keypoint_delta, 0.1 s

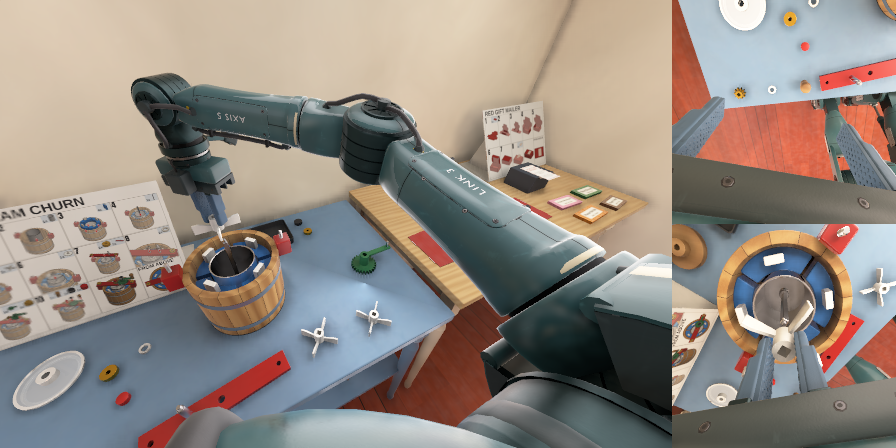R -239 285 375, 0 100 0, 96 0 -30, 21. L -451 235 93, 0 100 -1, 99 1 11, 110. Base. Head -26 39. Camera 565, 0 63 78, 100 0 0

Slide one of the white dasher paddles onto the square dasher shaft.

R501524500509500497491500506 L500500500 B500500500
